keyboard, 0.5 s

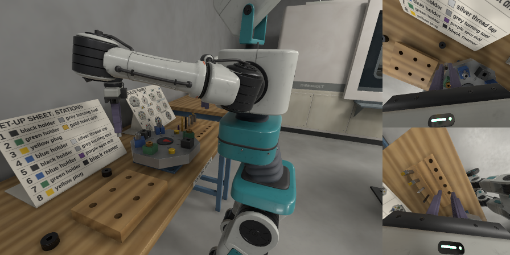R 86 280 1124, 0 100 0, 48 0 -88, 30. L -283 275 713, -1 100 0, -20 0 98, 16. Base. Camera 472, 1 35 94, 100 -2 0

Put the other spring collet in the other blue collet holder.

L> d61 r9 w122 e6 x16
